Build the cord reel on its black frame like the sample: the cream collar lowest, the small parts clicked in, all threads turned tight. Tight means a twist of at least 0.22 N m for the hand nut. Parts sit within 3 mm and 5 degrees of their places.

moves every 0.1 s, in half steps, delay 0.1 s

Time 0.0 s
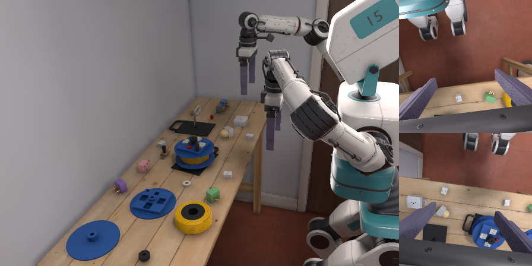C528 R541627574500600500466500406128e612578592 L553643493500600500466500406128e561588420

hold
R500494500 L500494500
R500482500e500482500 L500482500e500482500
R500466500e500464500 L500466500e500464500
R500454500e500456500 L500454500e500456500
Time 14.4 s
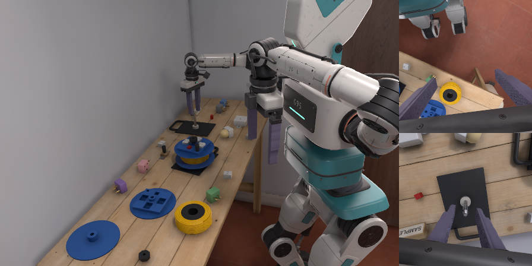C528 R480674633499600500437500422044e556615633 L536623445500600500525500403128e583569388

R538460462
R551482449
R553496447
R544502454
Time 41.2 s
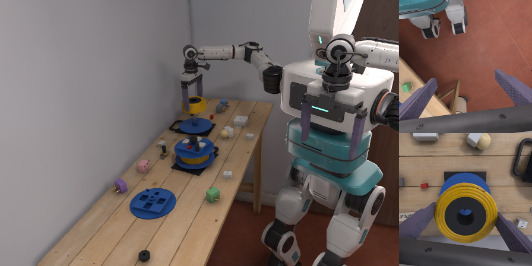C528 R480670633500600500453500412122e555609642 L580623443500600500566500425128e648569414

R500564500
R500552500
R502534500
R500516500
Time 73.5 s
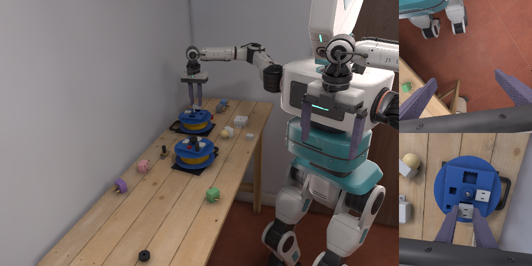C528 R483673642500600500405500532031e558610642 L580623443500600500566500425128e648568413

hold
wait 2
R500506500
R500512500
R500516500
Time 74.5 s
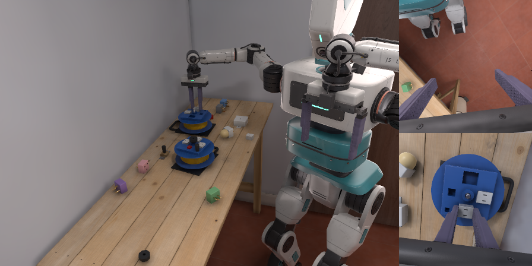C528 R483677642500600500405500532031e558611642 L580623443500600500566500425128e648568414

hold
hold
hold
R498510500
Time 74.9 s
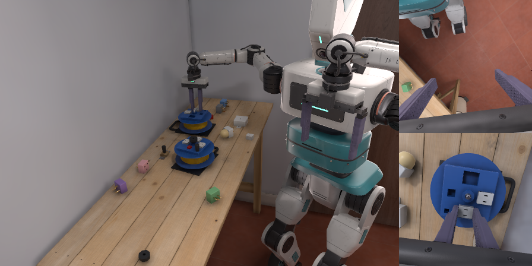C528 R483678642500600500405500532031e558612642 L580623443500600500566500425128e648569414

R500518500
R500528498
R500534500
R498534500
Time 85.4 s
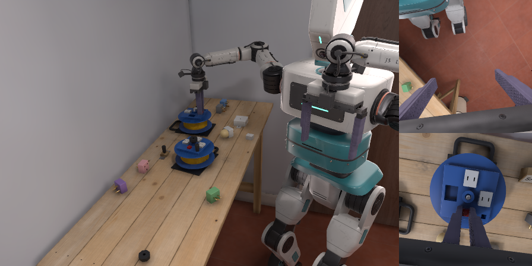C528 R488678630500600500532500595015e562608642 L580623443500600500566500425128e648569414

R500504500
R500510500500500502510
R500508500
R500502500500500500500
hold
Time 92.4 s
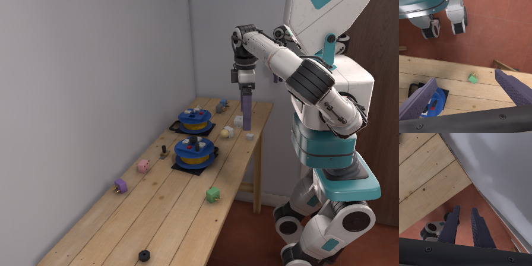C528 R596664691500600500589500545025e658606647 L530623493500600500495500400128e557569425

B500500493
B500500493
B500500494
B500500495
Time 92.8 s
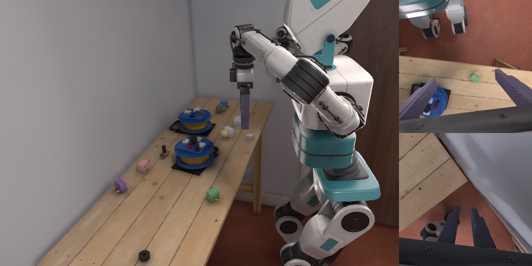C528 R601664691500600500590500543025e660606646 L529623495500600500492500400128e555569426

B500500496
hold
B500500499
hold
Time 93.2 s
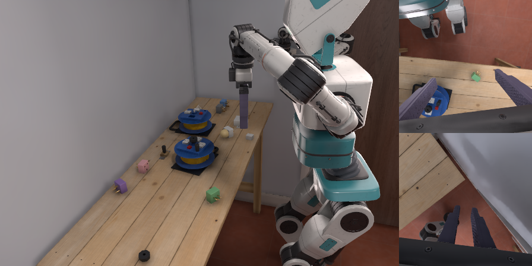C528 R603664691500600500591500542025e662606646 L529623496500600500491500400128e554569427

hold
R500500500500500500500
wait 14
R498500496
R483500477
R466500452
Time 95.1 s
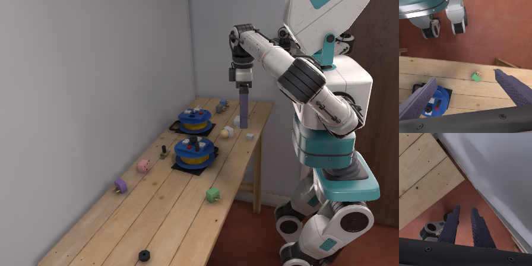C528 R603664691500600500591500542025e662606646 L529623497500600500491500400128e554569427

R452500429
R442500417e490500509
R438500411e481504517
R438500411e475504523
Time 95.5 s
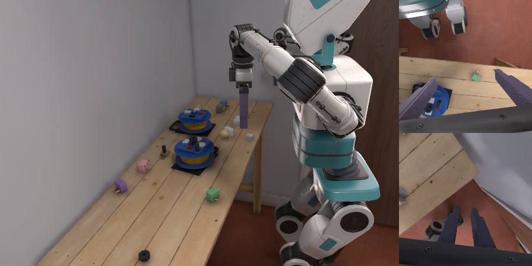C528 R593664677501600501591499542025e661605647 L529623496500600500491500400128e554568427

R438500411e467504528
R439502409
R439502409
R438500411
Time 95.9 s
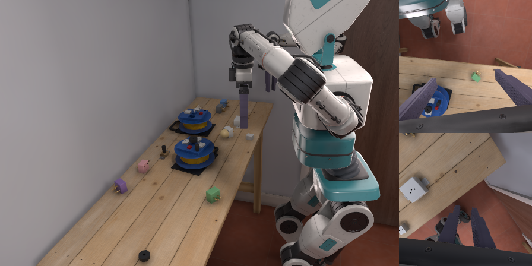C528 R581664659501600501591499542025e653605653 L529623496500600500491500400128e554569427

R438500411
R436500411
R436502411
R438502411
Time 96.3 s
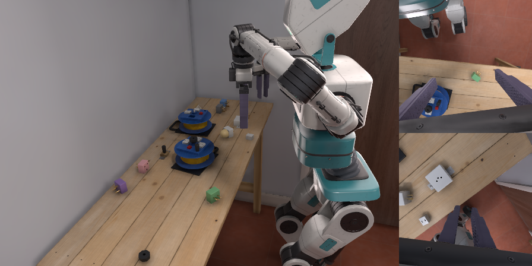C528 R565664637501600501591499542025e634607663 L529623497500600500491500400128e554568427

R438500411
R438500411
R438500411e354536487
R440500413e369524475
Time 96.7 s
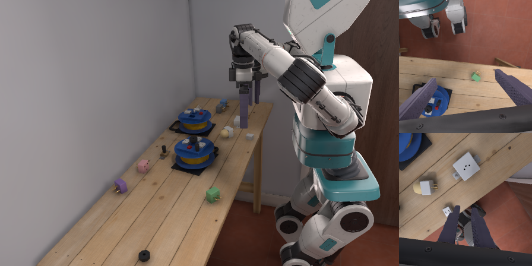C528 R551665617501600501591499542025e603617667 L529623497499600500491500400128e554568427

R452500429
R466502450
R483500475e471496488
Re496496500
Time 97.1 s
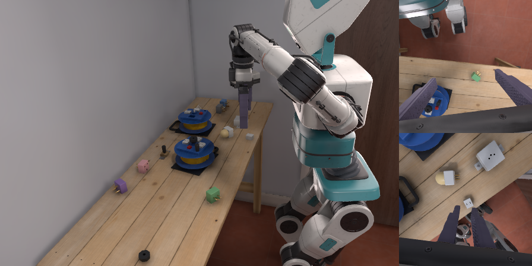C528 R541665601501600501591499542025e579621661 L528623496500600500491500400128e554568427

hold
hold
hold
hold
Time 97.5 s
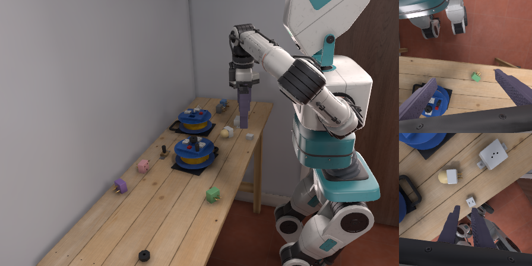C528 R540665601500600500591500542025e578621661 L529623496500600500491500400128e554569427

B500500498
B500500493
B500500484
B500500476
L500500502 B500500468
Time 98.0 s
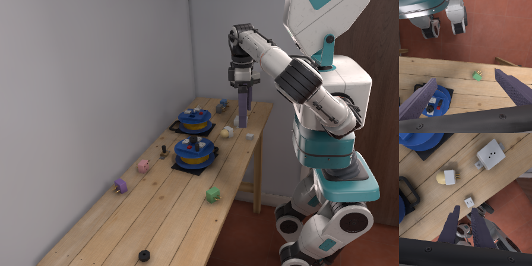C528 R542665602500600500592500539025e581621662 L528623499500600500489500401128e551569428

B500500460
B500500453
R502500502 B500500447
B500500441
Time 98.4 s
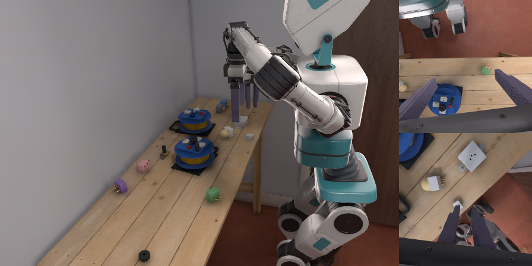C528 R551665611500600500596500528025e597621665 L525623510500600500477500403128e540569437

B500500436
L500500502 B500500431
B500500427
B500500424
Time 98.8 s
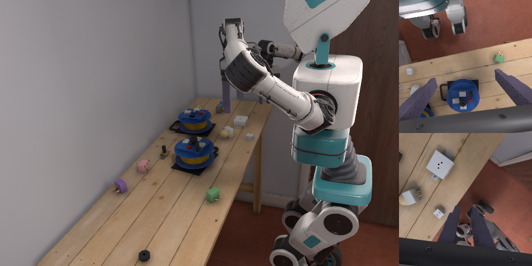C528 R569665622500600500600500509025e625621666 L523623528500600500458500409128e523569454

B500500422
B500500420
B500500420
B500500420
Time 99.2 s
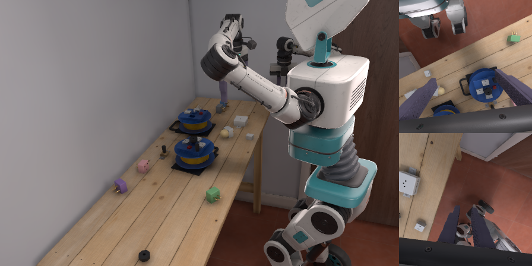C528 R593665631500600500599500484025e658621660 L526623551500600500437500422128e508569479

B500500421
B500500423
B500500426
B500500430
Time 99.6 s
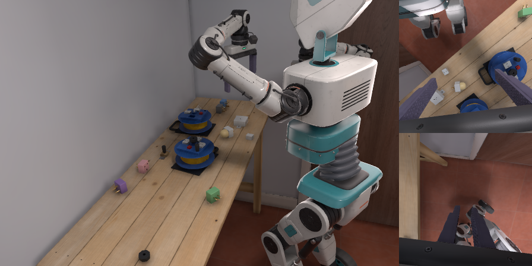C528 R619665633500600500592500461025e689621646 L534623572500600500420500440128e499569507

B500500435
B500500439
B500500445
B500500451
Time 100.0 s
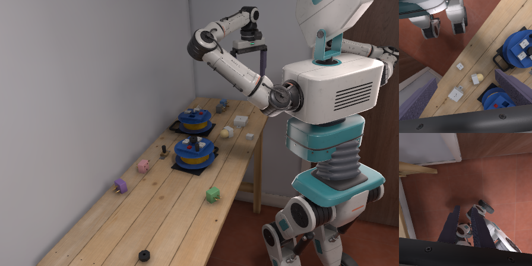C528 R640665631500600500582500443025e711621628 L544623588500600500410500457128e497569531

B500500458
B500500466
L498500498 B500500474
R498500500 B500500481
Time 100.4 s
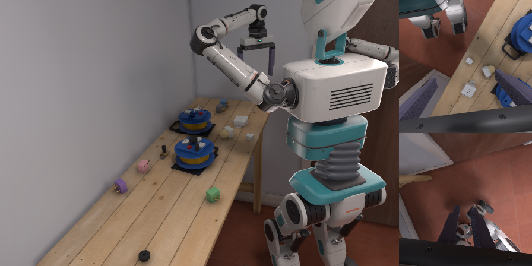C528 R652665627500600500574500433025e724621614 L552623597500600500405500469128e499569547

B500500489
R498500502
hold
R500500500
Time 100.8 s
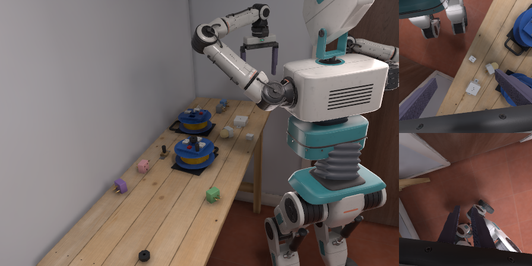C528 R657665625500600500571500429025e727621611 L556623599500600500404500474128e499569551

hold
hold
hold
L496524502500514500487
L492552502500530500466
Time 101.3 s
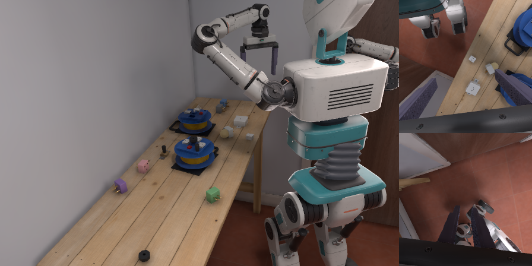C528 R657665625500600500571500430025e727621611 L555623599500600500404500473128e499569551

L486576503500544500500
L484590505500554500460e473546511
L484598505500558500460e475546511
L486598503500556500460
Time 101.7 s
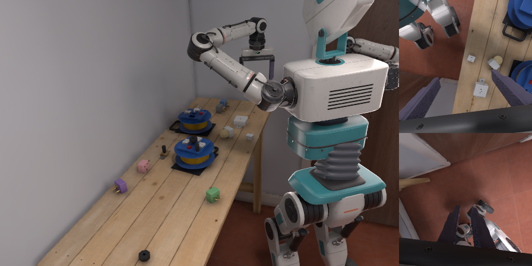C528 R657665625500600500571500430025e727621611 L553639600500600500400500505102e494577554

L486594503500554500469
L486590505500550500486
L490584503502534500500
L494578502502518500500e494530508
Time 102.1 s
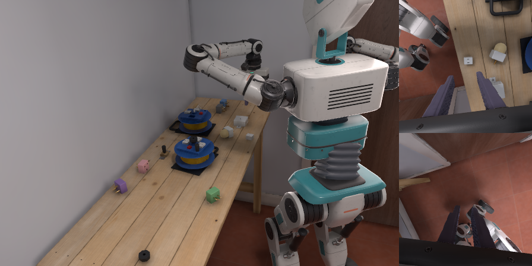C528 R657665625500600500571500430025e727621611 L550660601500600500411500545049e490589557

L498568500500508500500e497520510
L500556500
L500552500
L498552500502500500500
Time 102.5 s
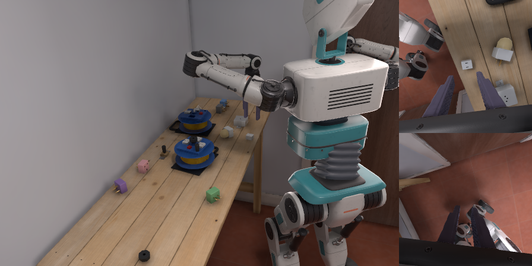C528 R657665625500600500571500429025e727621611 L549676602500600500415500553049e489594559

L500548500
L500540500500500500500
L500522500
hold
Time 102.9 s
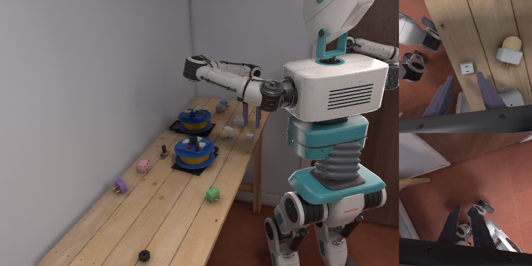C528 R657665625500600500571500430025e727621611 L549687601500600500415500553049e488599561

hold
L492522498500498500500
L484544495500496500500
L486548495500496500500e494520498
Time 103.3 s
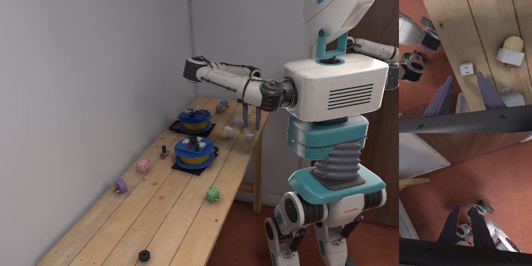C528 R657665625500600500571500430025e727621611 L549688601500600500415500553049e488601561

L494538498e500512504
L498522498e502506504
hold
L500500500
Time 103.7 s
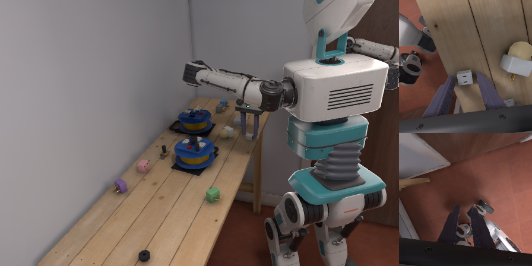C528 R657665625500600500571500430025e727621611 L546698600500600500414500551049e488604562

hold
L500500500500500500460
L500500500500500500460
L500500500500500500460
hold
L500500500500500500467
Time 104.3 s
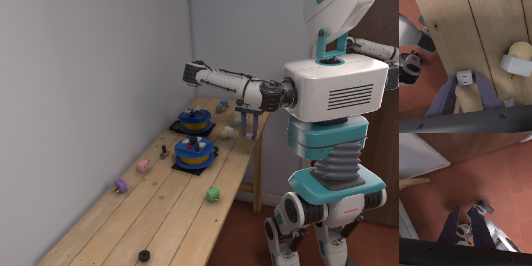C528 R657665625500600500571500430025e726621611 L546698600500600500414500551043e488604562

hold
L500496500
L500472500
L500442500
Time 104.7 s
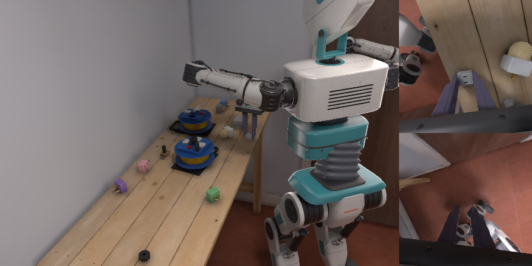C528 R657665625500600500571500430025e726621611 L546697600500600500414500551031e488604562

L498416500
L492400504500498500500
L474402509e494462464
L451412518498496500500
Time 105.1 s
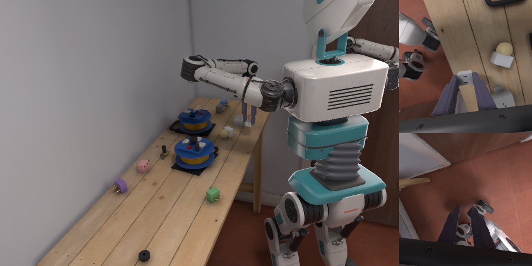C528 R657665625500600500571500430025e726621611 L545680601500600501414499551031e486598556

L429432526498494500500
L410454529500492500500
L402472533500492502500
L400486535500492502500
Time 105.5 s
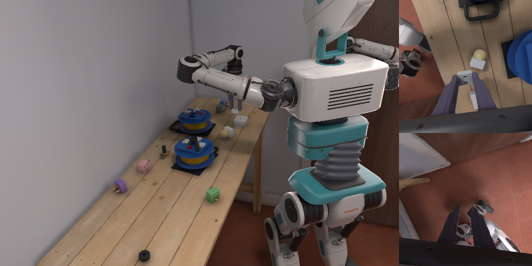C528 R657665625500600500571500430025e727621611 L528664607501600500411501546031e483595547

L398496537500490502500e495506486
L396500537500490502500e497502490
L396502537502492502500
L396504537502492502500
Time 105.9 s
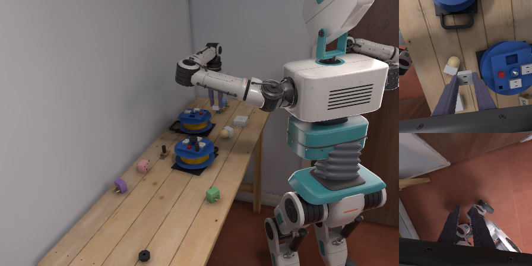C528 R657665625500600500571500430025e727621611 L508662614501600500409501541031e482597543

L400508537500492504500
L408510535500492504500
L424512528502494502500
L443514521502496502500
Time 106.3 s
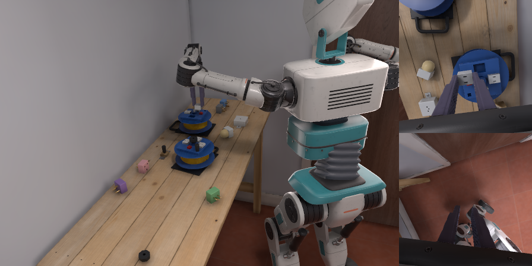C528 R657665625500600500571500430025e727621611 L484664622501600499406501535031e482599547

L461520516502496502500e505498516
L475524511e503500510
L488514505
L496506502
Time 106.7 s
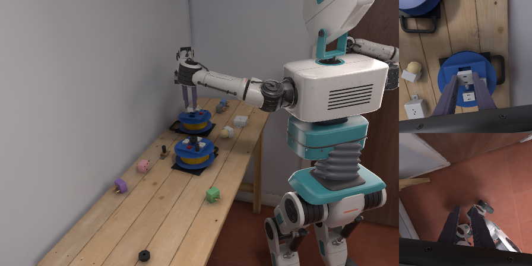C528 R657665625500600500571500430025e727621611 L476668625500600500406500533031e483600550

hold
hold
L502512500
L504524498500498500500
L504528496
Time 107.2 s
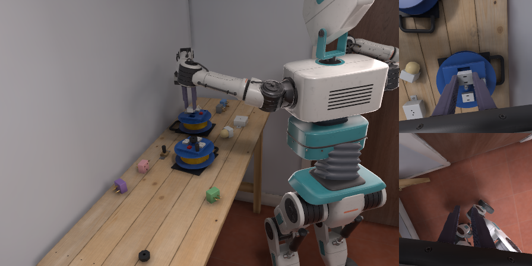C528 R657665625500600500571500430025e726621611 L476668625500600501406500533031e483601550

L504528496
L502524500
L500520500
L500518500
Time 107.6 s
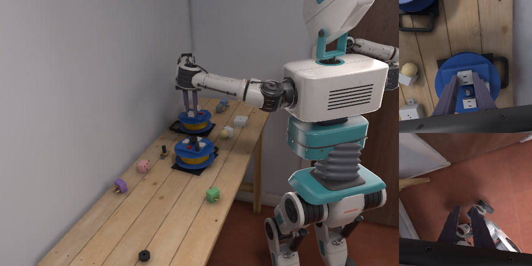C528 R657665625500600500571500430025e726621611 L477675625500600500405500532031e483603550

L500516500
L500510500
hold
hold
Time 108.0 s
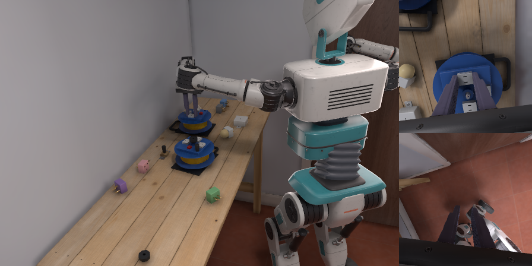C528 R657665625500600500571500430025e726621611 L477678625500600500405500532031e482604550

L500510500
L500520500
L500528500
L500536500
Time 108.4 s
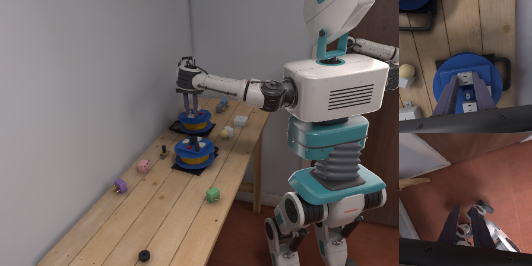C528 R657665625500600500571500430025e726621611 L477678625500600501405500532031e482604550

L500538500498500500500
L500536500
L500524500
L500512500
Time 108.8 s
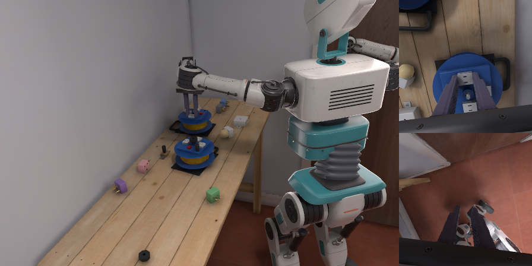C528 R657665625500600500571500430025e727621611 L477679625499600501405499532031e482604550

L500502500
L500494500
L500492500
hold
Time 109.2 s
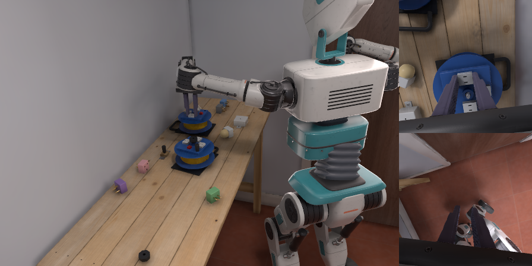C528 R657665625500600500571499429025e727621611 L477678625500600500405500532031e482604550

hold
hold
L500484500
L500470500e502484498
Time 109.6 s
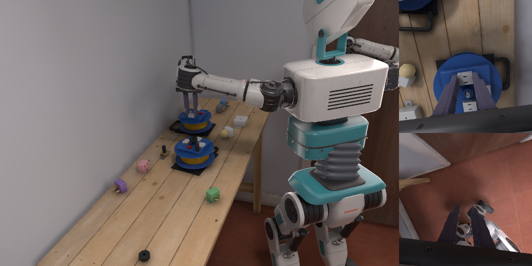C528 R657665625500600500571500430025e726621611 L477677625500600500405500532031e482604550

L500476500
hold
hold
hold
L498504500500502500500
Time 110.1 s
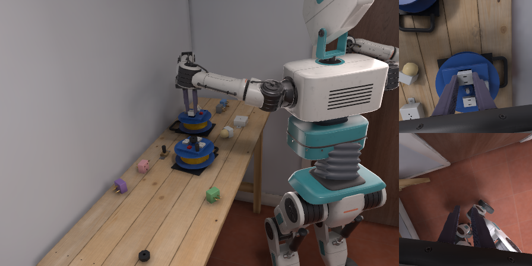C528 R657665625500600500571500430025e727621611 L477673625500600500405500532031e483602550

L498508500
L498514500500502500500
L500518498
L500518498
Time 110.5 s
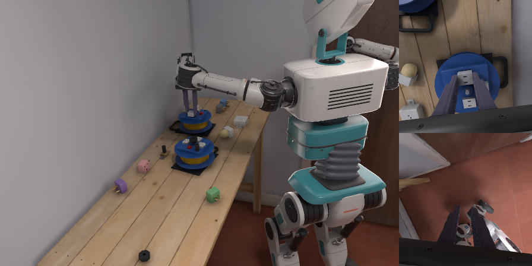C528 R657665625500600500571500430025e727621611 L477675625500600500406500533031e483603550

L498518500
L500512500
L500504500
hold
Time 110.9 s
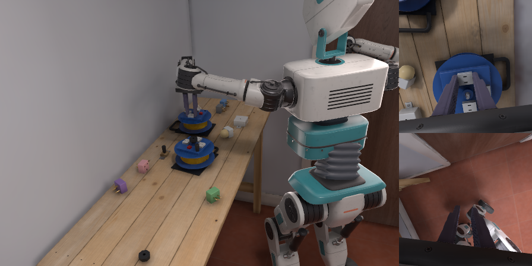C528 R657665625500600500571500430025e727621611 L477678625500600500406500533031e482604550

hold
L500500500500500500513
hold
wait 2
L500498500
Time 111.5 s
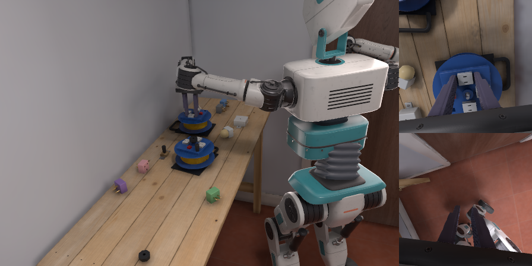C528 R657665625500600500571500430025e727621611 L477678625500600500406500533044e482604550

L500488502
L502478502
L502484502
hold
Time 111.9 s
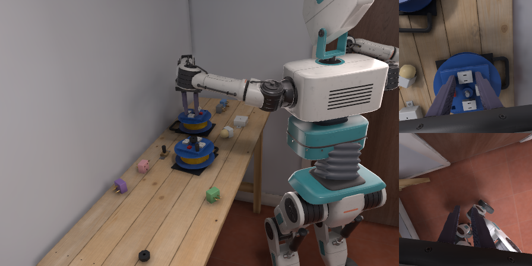C528 R657665625500600500571500430025e727621611 L477676625500600500406500533044e482603550

hold
L500500500500500500460
L500500498500500500460
L500500500500500500460
hold
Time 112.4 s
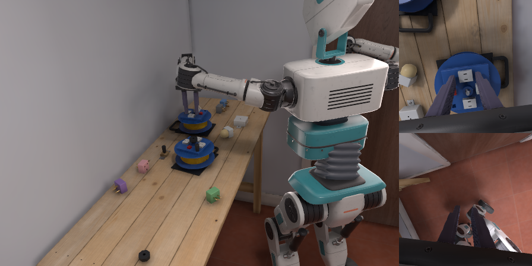C528 R657665625500600500571500430025e727621611 L477675625500600500406500533043e482603550

L500500500500500500467
hold
L500502500
L500514500
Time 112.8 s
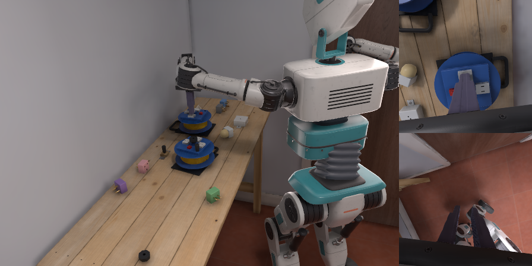C528 R657665625500600500571500430025e727621611 L477675625500600500406500533000e482603550

L500526500
L498530500
L498536500
L498538498
